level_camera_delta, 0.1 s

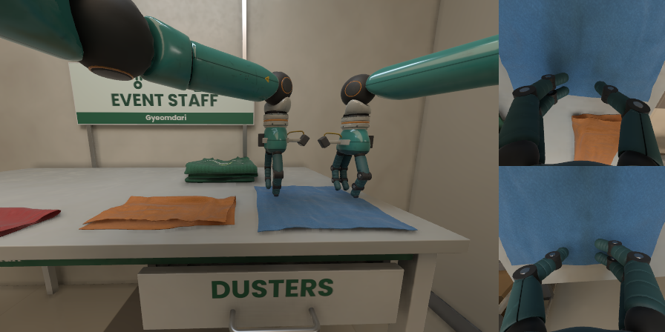R 255 119 416, 0 100 2, -1 -2 100, 39, tips 0 -29 145, 12 27 147, -12 28 147. L 64 115 414, 0 100 2, 1 2 -100, 38, tips 0 28 146, 12 -27 147, -12 -27 147. Base. Head 0 9. Camera 959, 0 15 99, 100 0 0

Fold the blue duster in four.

R501512501500500500501t500500500i500500500m500499500 L501514502500500500499t500500500i500500500m500500500 B500500500 E499500
